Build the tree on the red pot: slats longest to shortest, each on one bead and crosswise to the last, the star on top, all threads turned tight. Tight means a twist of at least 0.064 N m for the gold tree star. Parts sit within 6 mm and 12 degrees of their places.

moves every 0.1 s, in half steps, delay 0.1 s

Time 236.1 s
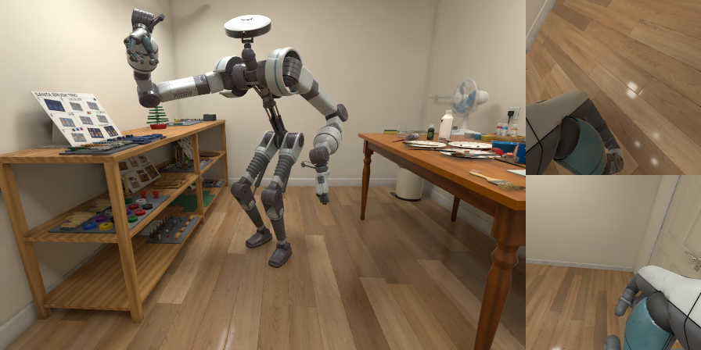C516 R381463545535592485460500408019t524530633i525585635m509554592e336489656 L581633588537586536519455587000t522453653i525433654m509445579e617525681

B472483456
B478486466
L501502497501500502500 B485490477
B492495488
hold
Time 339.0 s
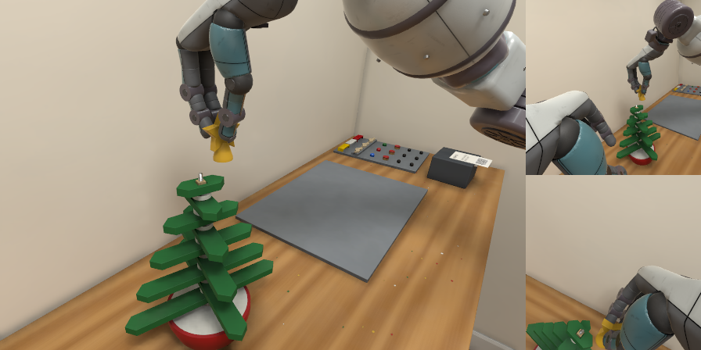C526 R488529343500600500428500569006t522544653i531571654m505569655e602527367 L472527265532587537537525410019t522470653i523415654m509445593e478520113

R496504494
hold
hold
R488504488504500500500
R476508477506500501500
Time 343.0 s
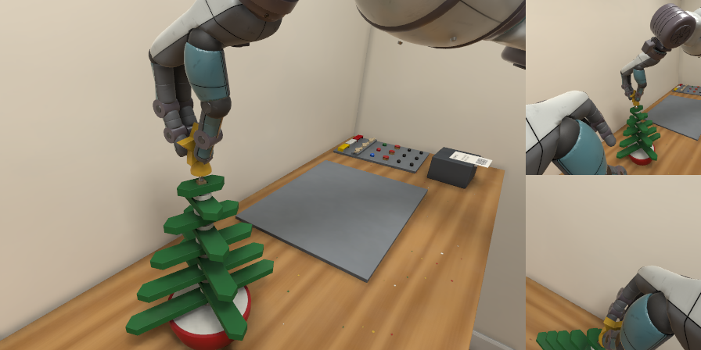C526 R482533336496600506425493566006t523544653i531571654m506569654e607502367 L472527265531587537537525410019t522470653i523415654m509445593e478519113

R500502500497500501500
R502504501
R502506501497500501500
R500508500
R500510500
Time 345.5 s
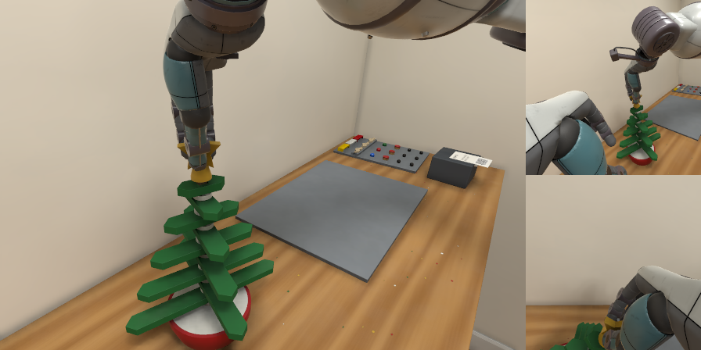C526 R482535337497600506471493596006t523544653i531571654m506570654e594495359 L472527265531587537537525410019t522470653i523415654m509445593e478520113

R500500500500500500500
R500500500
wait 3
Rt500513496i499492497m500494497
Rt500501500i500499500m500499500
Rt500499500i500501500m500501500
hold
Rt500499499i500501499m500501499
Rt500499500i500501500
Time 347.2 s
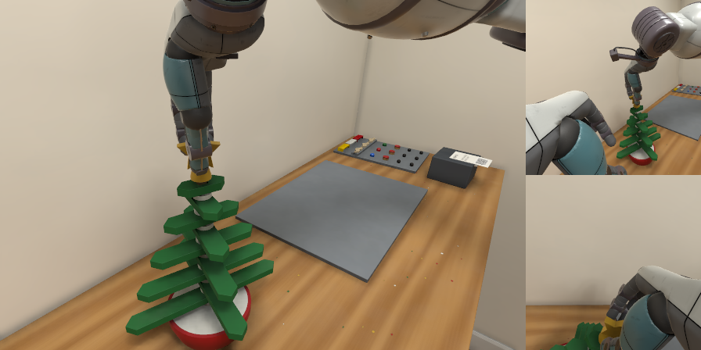C526 R482535337497600506471493596029t522533653i530583654m506583654e594495359 L472527265531587537537525410019t522470653i523415654m509445593e478520113

R500490500e502484496
R500468500e506448487
R501448498e505444485
R501442498e502462487
R500456500498500499500e500476491
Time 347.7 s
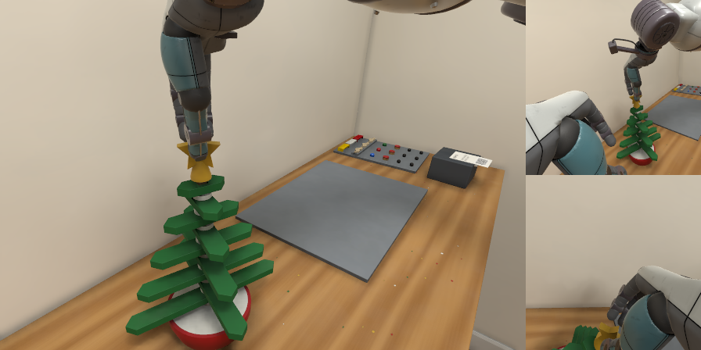C526 R482529337497600507472493596030t522533653i530583655m506584654e595487357 L472527265532587537537525410019t522470653i523415654m509445593e478520113

R499478502e498488495
hold
hold
hold
Rt503501501i500504500
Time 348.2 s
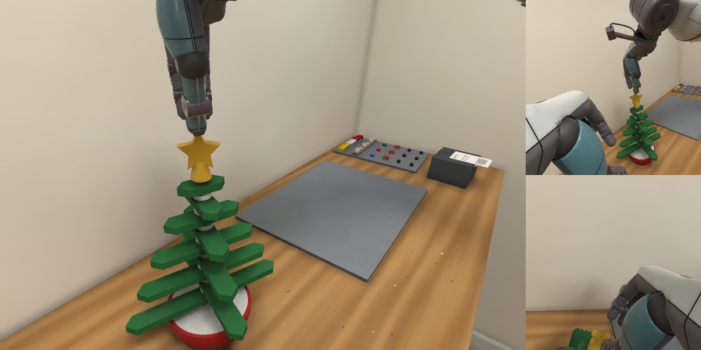C526 R482523337497600506472494596030t522533653i530583655m506584654e595484356 L472528265532587537537525410019t522470653i523415654m509445593e478520113

Rt531516498i502527501m499513504
Rt557539484i504560491m499543506
Rt559560464i506573477m500579491
Rt530571448i506563467m501587470
Rt497560452i504535475
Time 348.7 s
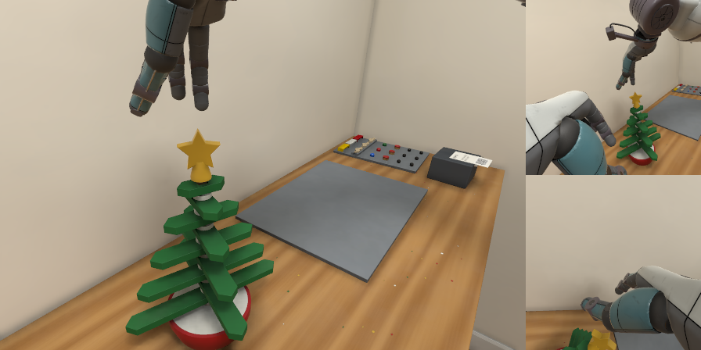C526 R482523337497600506472494596049t586579631i535651642m505645656e595484356 L472527265531587537537525410019t522470653i523415654m509445593e478520113

Ri502515486
Rt493512488i501500500m500501499
Rt495499504i501490509m500475517
Rt492488515i502482516m500407522
Rt482480522i502470521m501373477
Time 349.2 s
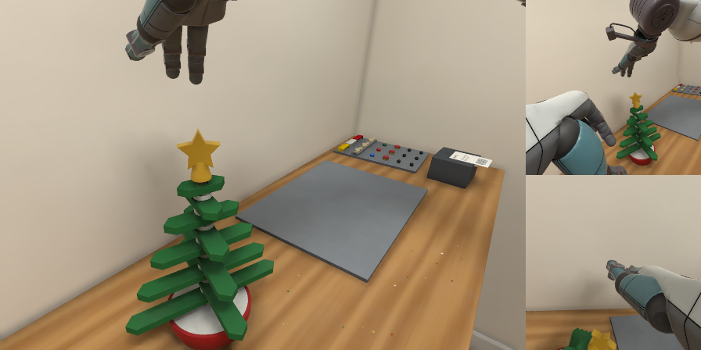C526 R482523337497600506472494596025t576623596i538668629m506669643e595484356 L472527265531587537537525410019t522470653i523415654m509445593e478520113

Rt472476518i502476515m502399433
Rt476484511m501455434
Rt485491504i500491504
Rt496496500m500499492
Rt500497500m500501494
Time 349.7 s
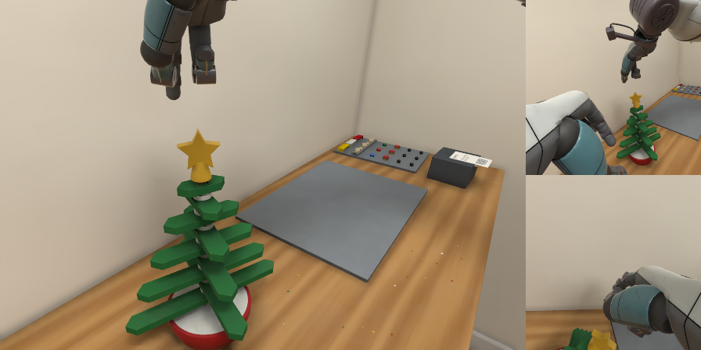C526 R482523337497600506472494596000t545599618i540639648m508549586e595484356 L472527265531587537537525410019t522470653i523415654m509445593e478520113

R505502494498502499500e501494498
R513506482493504496500t500498500e507478495
R524510469487504496500t499499500e511476496
R534514459482506496500e517472497
R535524457482506496500e514478498
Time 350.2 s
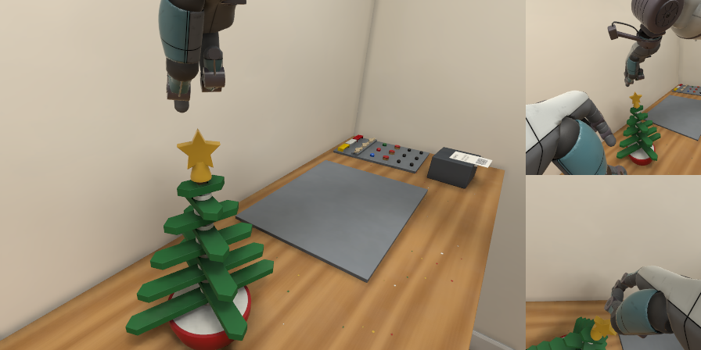C526 R486525332500600499474501597000t545596617i540636649m508550581e597481356 L472527265532587537537525410019t522470653i523415654m509445593e478520113

R525536463487504496500e506494501
R527538473493498496500
R547522481496488498500
R557506479498480499500
R544498464498478499500
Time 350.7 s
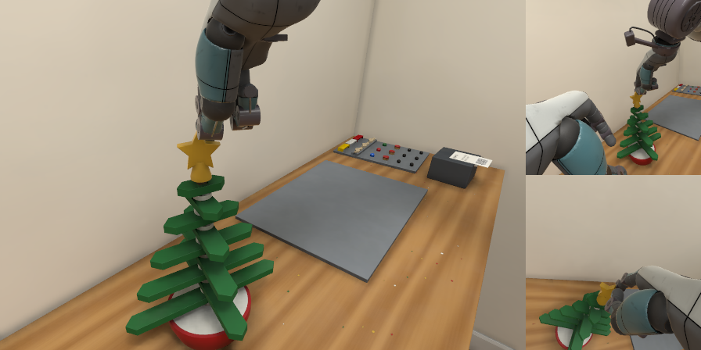C526 R496532323502600492471509595000t544596617i540638649m508550581e602479358 L471528265532587537537525410019t522470653i523415654m509445593e478520113

R516498454498478499500i500498501
R481500462500478500500e486500493
R458504486501478498500e481504493
R455504520499478497500e493510501
R471502550498476499500i501500500e515518514
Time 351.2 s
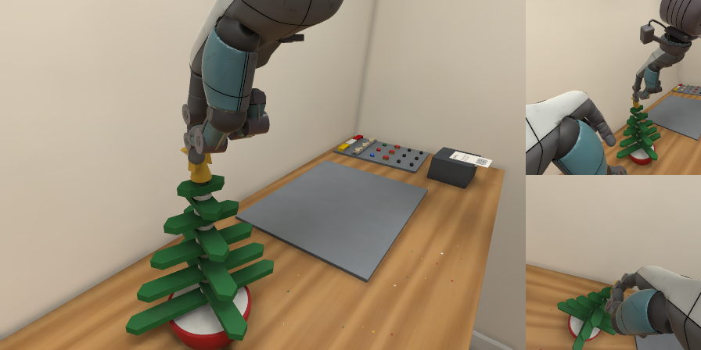C526 R495532316505600493452509587000t544596617i540635650m508550581e604480359 L472528265531587537537525410019t522470653i523415654m509445593e478520113

R500500569499476502500e546522529
R530498566499478502500e565536541
R556498550499480502500
R565502523499480502500i499501500
R557500488499478502500
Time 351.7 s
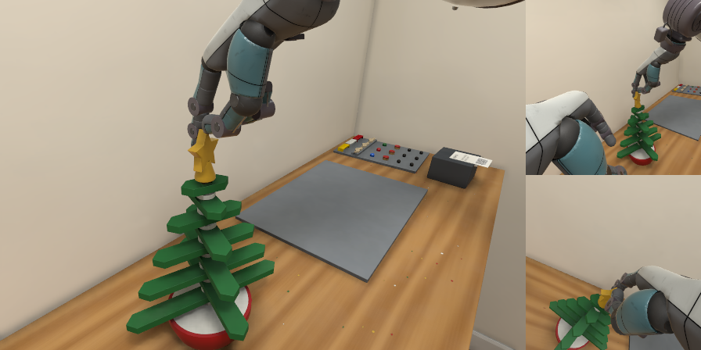C526 R500533330506600493435509575000t544596617i541637649m508550581e615487366 L472528265532587537537525410019t522470653i523415654m509445593e478520113

R536500467498478499500
R503500457498478499500
R473502469498478499500i500499500
R452502494501478498500
R451500527500478500500e485512499
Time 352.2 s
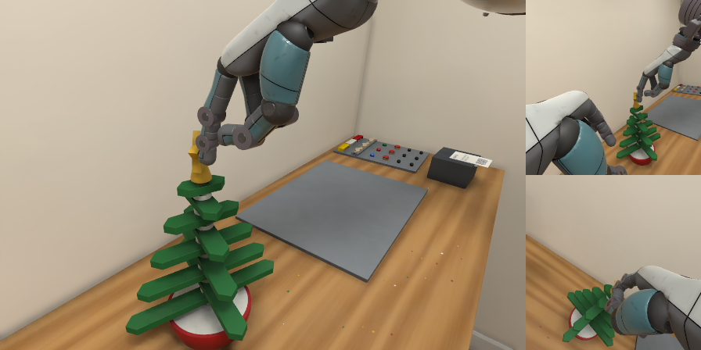C526 R501533323507600495419509558000t544596617i540635650m508550581e619491368 L472527265531587537537525410019t522470653i523415654m509445593e478520113

R466500555498478499500e505518507
R494500571497478501500e532524516
R526502570499478502500e560526523
R550500552501478503500e569526523
R561500521499478502500e567516517
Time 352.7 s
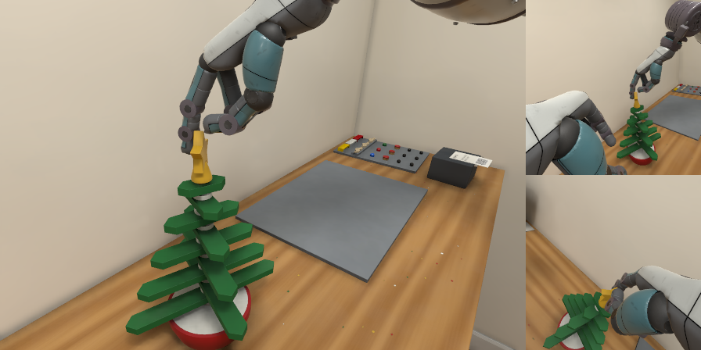C526 R500533337509600496410509542000t544596617i541637649m508550581e624495371 L472528265532587537537525410019t522470653i523415654m509445593e478520113

R552500490500478500500
R526500466500478500500
R493500459498478499500
R462502473498478499500i501499500
R446502500498478499500
